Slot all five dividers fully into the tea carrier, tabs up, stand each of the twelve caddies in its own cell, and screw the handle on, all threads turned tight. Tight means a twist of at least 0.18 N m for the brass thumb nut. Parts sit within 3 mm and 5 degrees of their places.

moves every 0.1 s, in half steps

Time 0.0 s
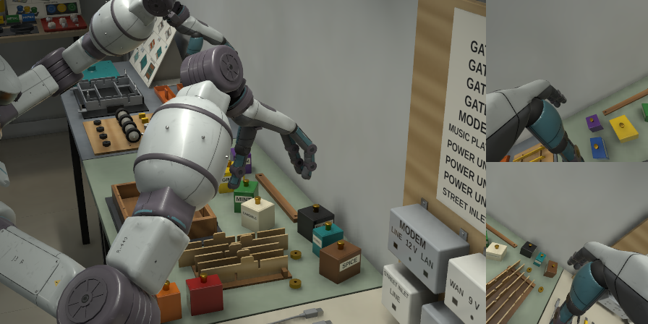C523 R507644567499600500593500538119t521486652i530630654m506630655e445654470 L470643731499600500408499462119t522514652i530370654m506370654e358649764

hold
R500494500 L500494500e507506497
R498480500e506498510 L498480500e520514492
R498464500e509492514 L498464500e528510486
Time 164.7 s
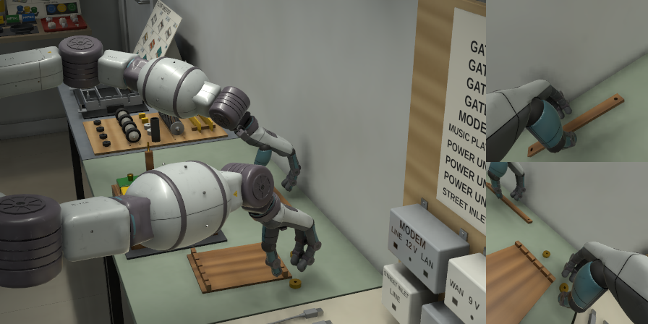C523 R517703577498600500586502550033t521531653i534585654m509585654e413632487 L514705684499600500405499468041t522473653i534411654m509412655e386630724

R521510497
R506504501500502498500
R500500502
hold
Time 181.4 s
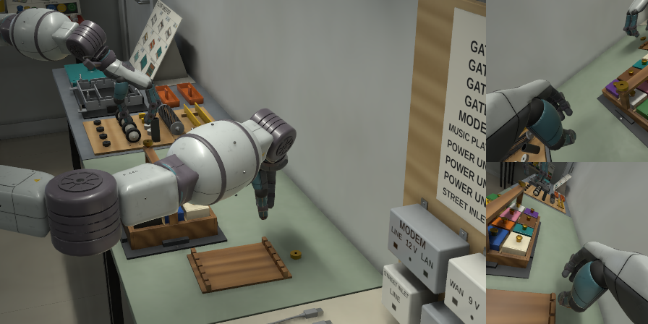C523 R507691620499600500512500599033t521532654i533585655m509585655e429636515 L419672726500600500402500480032t521468653i534416655m509416655e293619779

R575550432498514498500e502520502
R567548441498514498500
R547546458498510500500
R527532480500506498500
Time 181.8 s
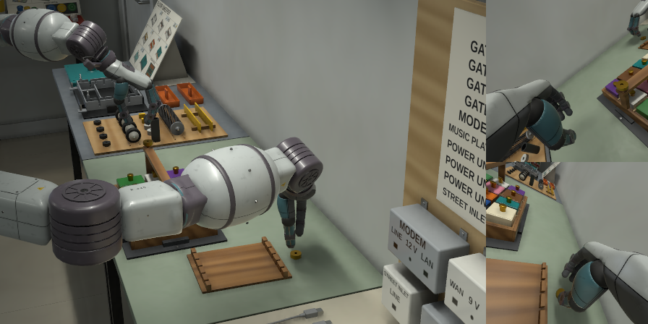C523 R521702607499600500522501598033t521532654i533585655m509585655e429641516 L419672726500600500402500480032t521468653i534416655m509416655e293619779

R511518494
hold
hold
R498510500
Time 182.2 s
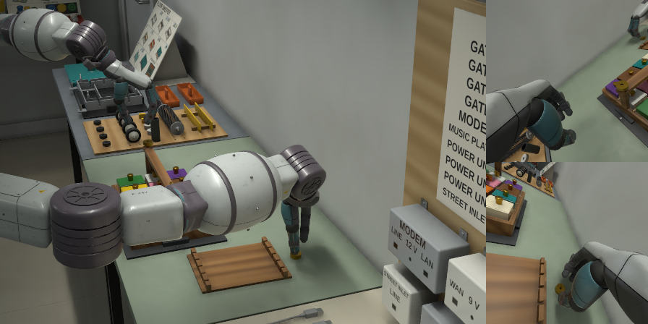C523 R523704606500600500523500597033t521532654i533585655m509585655e429642516 L419672726500600500402500480032t521468653i534416655m509416655e293619779

R500520500
R500524500
R500524502
R500522502
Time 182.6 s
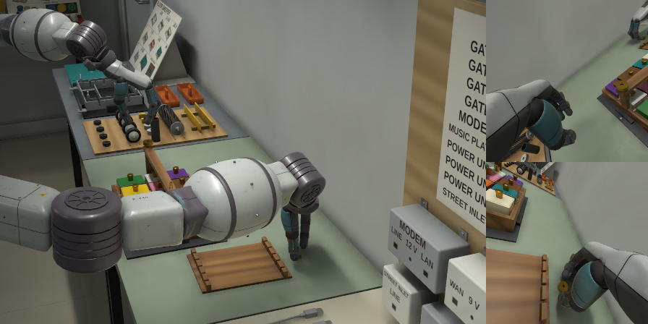C523 R523708606500600500523500597033t521532654i533585655m509585655e429644517 L419672726500600500402500480032t521468653i534416655m509416655e293619779

R500518502
R500510500
hold
hold
Rt500504500i500499500m500498500
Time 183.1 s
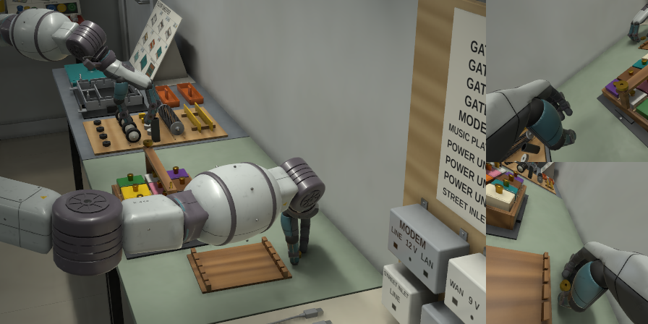C523 R523711607500600500523500597033t522532653i533585655m509585655e429646517 L419672726500600500402500480032t521468653i534416655m509416655e293619779

R500502500500502500500t500507500i500495500m500494500
Ri500492500
Rt500506500i500495500m500494500
R500502500t500505500i500495500m500495500
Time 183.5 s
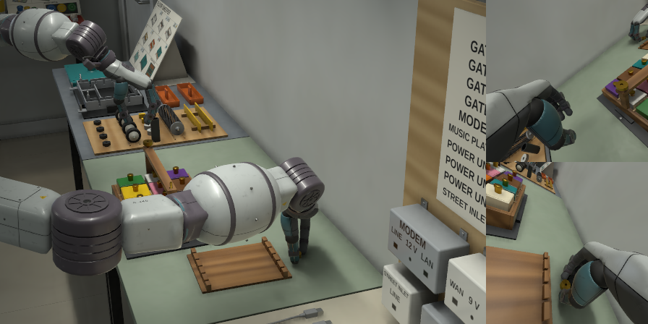C523 R522711606500600500524500597021t521537654i533579655m509578655e429646517 L419672726500600500402500480032t521468653i534416655m509416655e293619779

Rt500503499i500499500m500498499
Rt500506498i500497499m500498499
R500498502t501509497i500497498m500497498
R496482501500496500500t501508498e500486498
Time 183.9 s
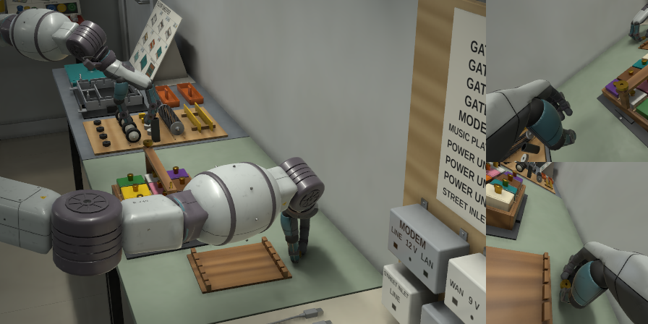C523 R522710607500600500523500597017t521540653i534578654m509577654e429646517 L419672726500600500402500480032t521468653i534416655m509416655e293619779

R487462504500488500500t501505499i499497499m500498499e500478498
R462442509500468500500e500478498
R439432517500448500500e503480505
R426432521500436500500t501505499e508482513
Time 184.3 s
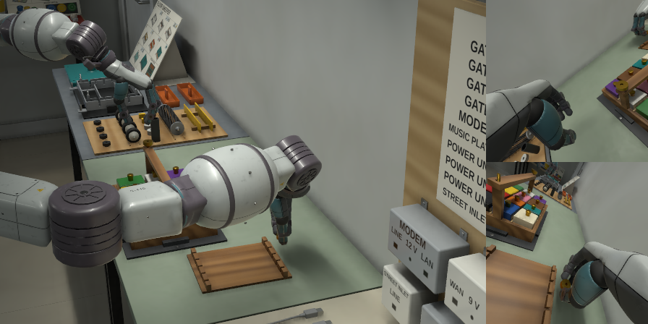C523 R513698609501600500495500600017t521540653i533578654m509576654e429641516 L419672726500600500402500480032t521468653i534416655m509416655e293619779

R424434523500430502500t501506498i500496499m499498499e512482526
R422440523497428504500t501507498i500495499m499497499e510480530
R422442523497430504500e515480537
R422444523499430504500e513480536
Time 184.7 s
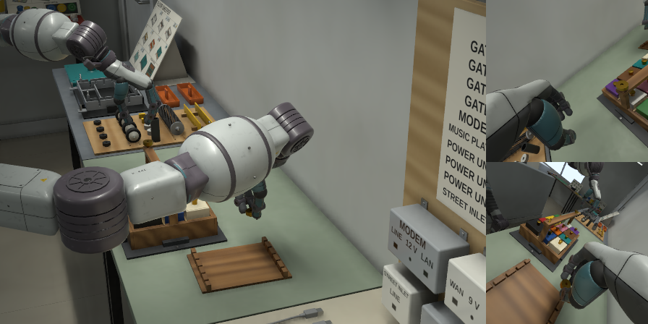C523 R496685614501600500446500584016t521541653i534578654m508576654e431637520 L419672726500600500402500480032t521468653i534416655m509416655e293619779

R422446523500428502500e512480538
R420448522498428502500e512480540
R420452524497430504500e514480544
R421454525497430504500e510478540
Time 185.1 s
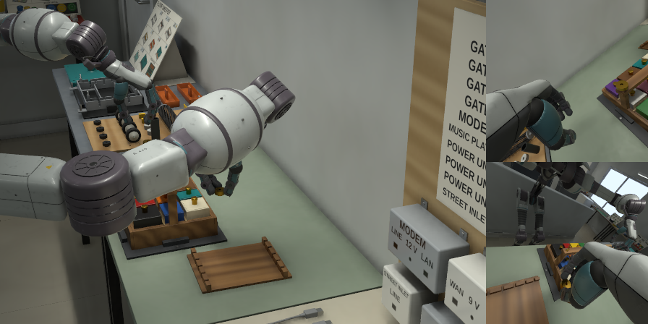C523 R479674619501600501411500545016t521541653i534578654m508576654e433633527 L419672726500600500402500480032t521468653i534416655m509416655e293619779

R421458525498430502500e510474540
R422460523496430501500e507454537
R422464523497428504500e503428537
R424476521497432504500e501416536
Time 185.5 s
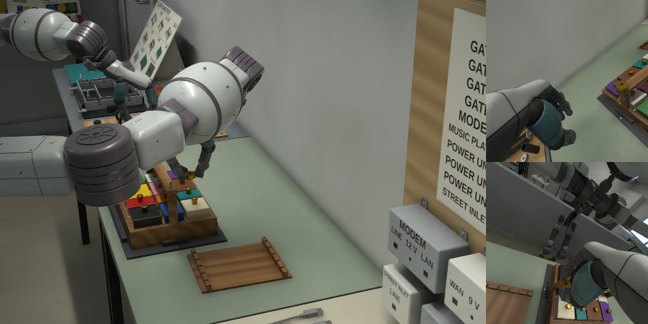C523 R462666624500600501400500494016t521541653i534578654m508576654e435623534 L419672726500600500402500480032t521468653i534416655m509416655e293619779

R430488520498440502500e497418536
R450506513498456502500e494436525
R471518508498474502500e497464520
R490514502500488502500e499482510
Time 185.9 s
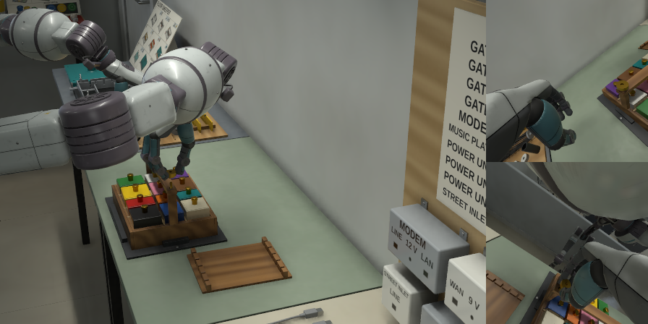C523 R453667626500600500406499466016t521541653i534578654m508576654e434609540 L419672726500600500402500480032t521468653i534416655m509416655e293619779

Rt501505499m501499500
Rt500504499m501500500
hold
L500500500500498500500t500499500i500501500
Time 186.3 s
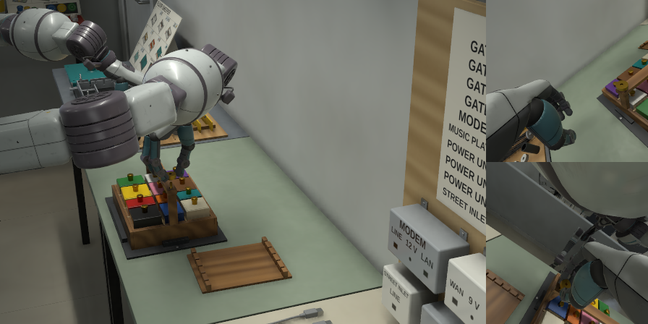C523 R453668626499600500406499465016t521540653i534577654m509576654e434609540 L419672726500600500402500480032t521468653i534416655m509416655e293619779

Rt501504499i499496499 L501498492500490500500
L505494481500478500500
L511490465500460500500
L515488454500446500500
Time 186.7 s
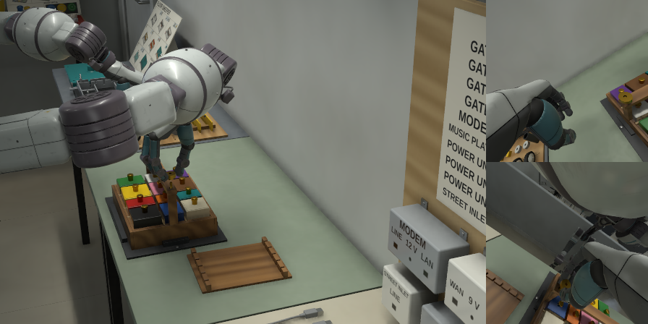C523 R452668626499600500406499465017t521540653i534577654m509576654e434609540 L420670721500600499409500458030t522467653i534417655m509416655e300617779

L518486446500438500500e603456473
L519486442502436500500e617450463
L519486442502434500500e622452454
L517488442502432502500
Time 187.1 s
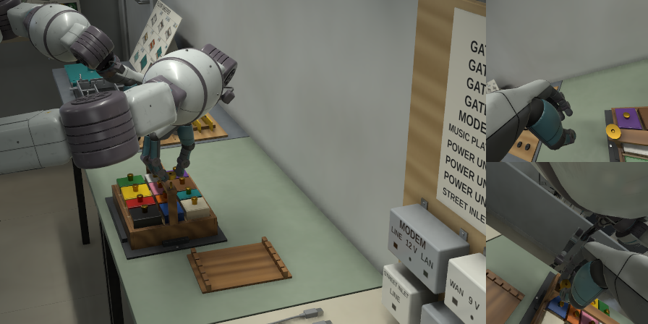C523 R453668626499600500406499465017t521540653i534577654m509576654e434609540 L423668711501600499434500424030t522467653i534417655m509416655e323608771

L517488442502432502500e620460439
L519490442502434502500e613436424
L519492442502434502500e600410410
L517494442502434502500e589406402
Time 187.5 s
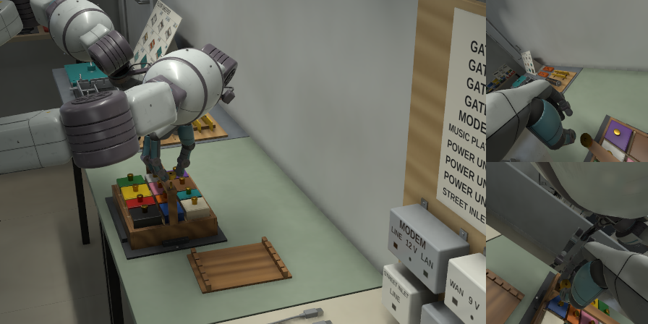C523 R453668626499600500406499465017t521540653i534577654m509576654e434609540 L427666697501600500485500401030t522467653i534417655m509416655e346595756

L516496446501438504500e577420404
L515502454499444504500e563442414
Rt502504499 L511510467500458502500e547474442
L507514481500474500500
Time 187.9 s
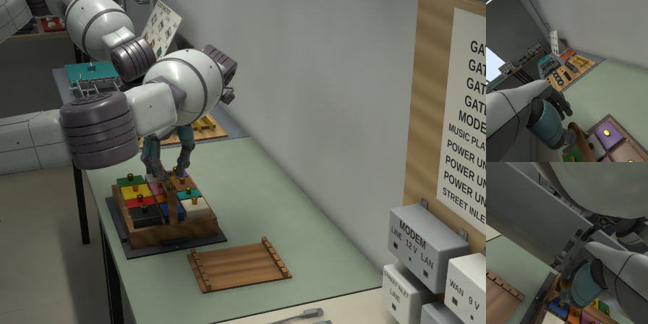C523 R453668626499600500406499465017t521540653i534577654m509576654e434609540 L430666689499600500520500402030t522467653i534417655m509416655e359583739

L503510492500488500500
L500504498500496502500
hold
hold
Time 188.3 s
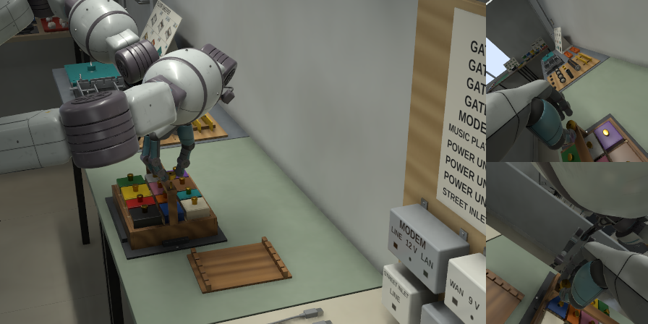C523 R453668626499600500406499465017t522540653i534578654m509576654e434609540 L430668688499600500525501403030t522467653i534417655m509416655e362584738

hold
hold
L498508500
L498514500
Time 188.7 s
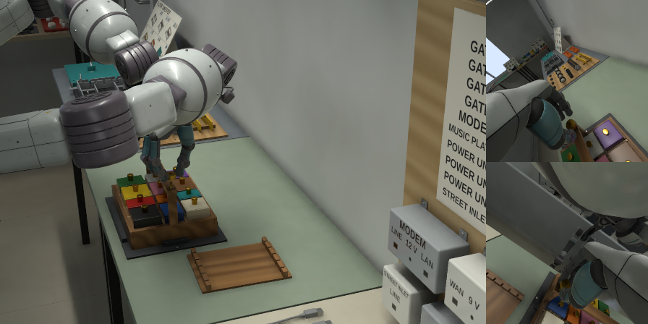C523 R453668626499600500406499465017t522540653i534578654m509576654e434609540 L430669688499600500525501403030t522467653i534417655m509416655e362584738

L500516502
L500514502
L500510500
hold
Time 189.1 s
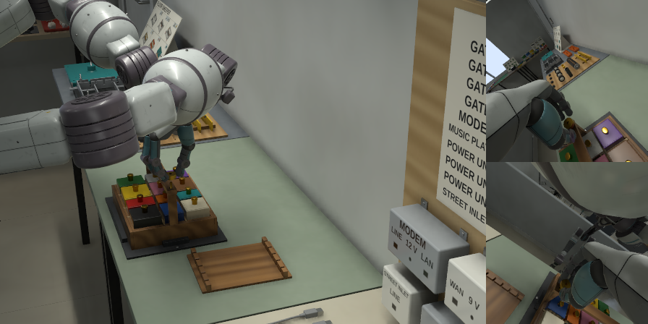C523 R453668626499600500406499465017t522540653i534578654m509576654e434609540 L430671688499600500525501403030t522467653i534417655m509416655e363586738

hold
hold
R500506502
R499510504498502500500
R500510502
